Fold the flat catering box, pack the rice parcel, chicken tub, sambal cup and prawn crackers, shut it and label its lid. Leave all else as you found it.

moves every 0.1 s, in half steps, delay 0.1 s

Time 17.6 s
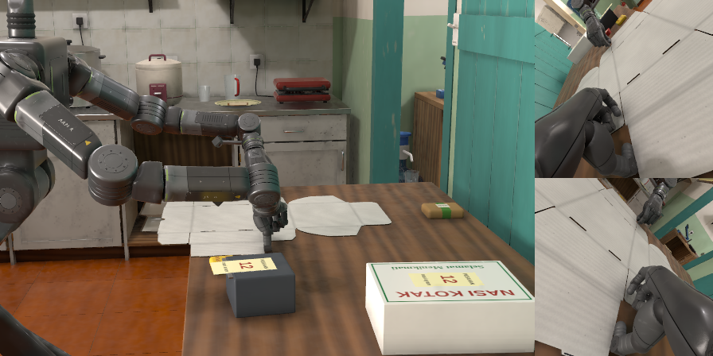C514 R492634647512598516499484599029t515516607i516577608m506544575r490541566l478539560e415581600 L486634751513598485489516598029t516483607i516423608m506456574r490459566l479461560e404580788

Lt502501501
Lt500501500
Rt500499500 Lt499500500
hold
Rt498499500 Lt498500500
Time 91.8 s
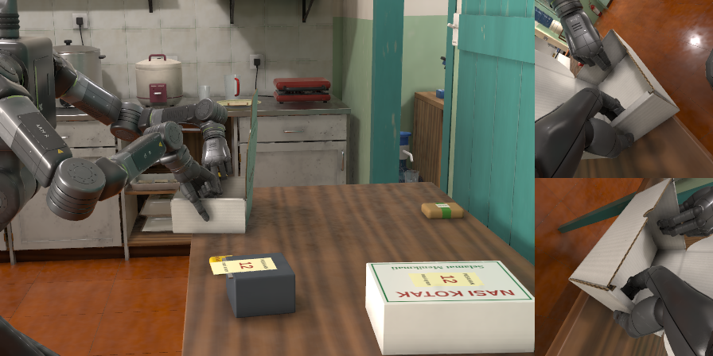C514 R461624670543584469520525595005t516537623i523557622m510558624r490543556l478541551e404586593 L464623727518598498504501600007t514464624i523441624m506444625r490457555l478458551e395585790

R497488492529486519500t503516494i500502500m496491496
R501490493530488521500t503511496i500501500m498492497
R504494493530492521500t503507497i500501500m500494497
R504498493530494524500t502506498i500502501
R503500491530494524500t501505499i500503501
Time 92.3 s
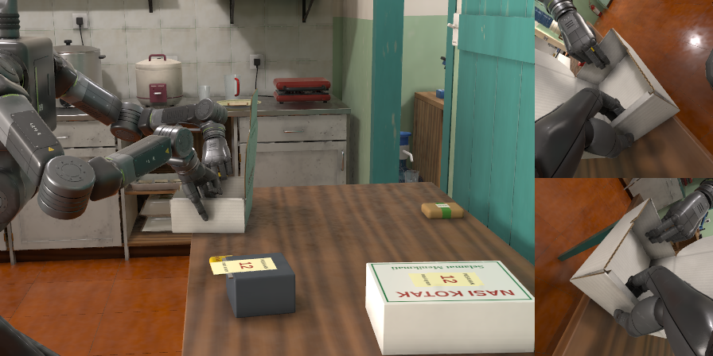C514 R461623669531595494507504600006t517538623i523560623m506558625r490543556l478541551e401584587 L464623727518598498504501600007t514464624i523441624m506443625r490457555l478458551e395585790

R504506490527494524500t500507499i500501501m500494498
R503514491517496517500t500507498
R504524493m500496499
R501526493m500496499
Rt500509497m500497499
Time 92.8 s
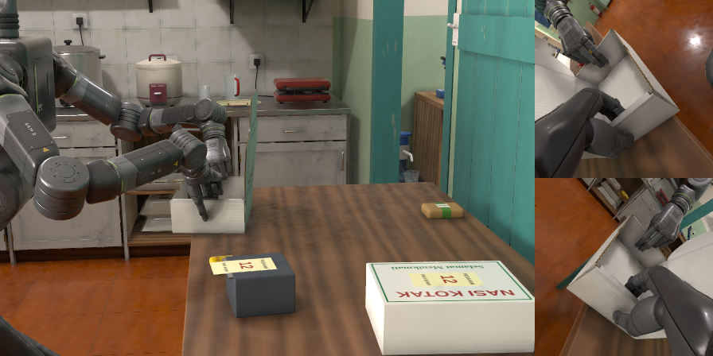C514 R461622670520598510503489599008t516535624i523562624m506556624r490544555l478541551e400584586 L464623727518598498504501600007t514464624i523441624m506443625r490457555l478458551e395585790

hold
hold
hold
R501524493 L500512500
R503518494494504506500t500510497m500496498 L503508500501502501500t502490497i500502500m500505498
R503512497490504507500t500511497i500499500 L503504500500502503500
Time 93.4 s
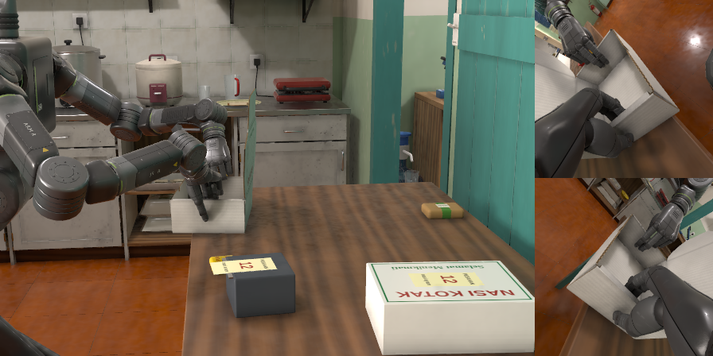C514 R461622670520597510503489599008t516535624i523562624m506556625r490544555l478541551e400584586 L464623727518598498504501600007t514464624i523441624m506443625r490457555l478458551e395585790

R506506500487504507500 L506500500499502501500
R508500497489504506500 L508496494499502501500
R521500476492504503500m499495498 L521496473
R529500450t500509497 L530496446
R536500432t500508498i500501500 L537496430t501491497
